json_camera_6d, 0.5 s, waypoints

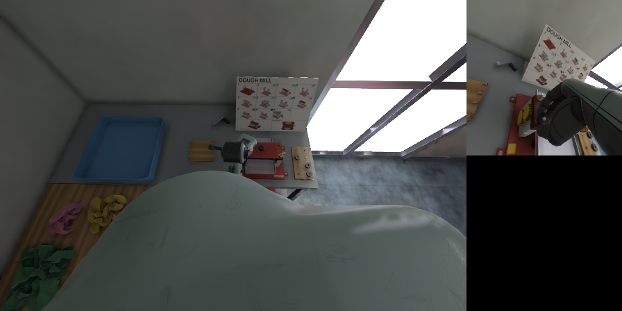R 39 -11 850, 0 45 89, 45 -80 41, 18, tips 15 37 148, 32 74 149, 6 74 149, -13 52 67. Base. Camera 1699, 0 -45 -89
{"arm": {"position": [0.039, -0.011, 0.850], "rotation": [-0.895, -0.398, 0.200, 0.446, -0.797, 0.408], "gripper": 0.018, "thumb": [0.015, 0.037, 0.148], "index": [0.032, 0.074, 0.149], "middle": [0.006, 0.074, 0.149], "ring": [-0.013, 0.052, 0.067]}, "base": [0.000, 0.000, 0.000]}

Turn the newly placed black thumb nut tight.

{"arm": {"position": [0.040, -0.011, 0.850], "rotation": [-0.809, -0.525, 0.264, 0.587, -0.720, 0.369], "gripper": 0.003, "thumb": [0.029, 0.076, 0.130], "index": [0.027, 0.054, 0.141], "middle": [0.007, 0.056, 0.141], "ring": [-0.013, 0.052, 0.067]}, "base": [0.000, 0.000, 0.000]}
